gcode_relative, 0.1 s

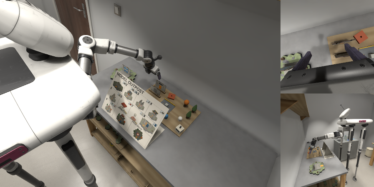R 841 115 143, 45 2 -89, 7 -100 1, 110. Base. Camera 105 -461 931, 49 46 -74, 74 -67 7

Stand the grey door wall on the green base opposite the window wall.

G91 G1 X5.4 Y-18.9 Z-5.4 A0.1 B-1.4 C0.1 S110.0
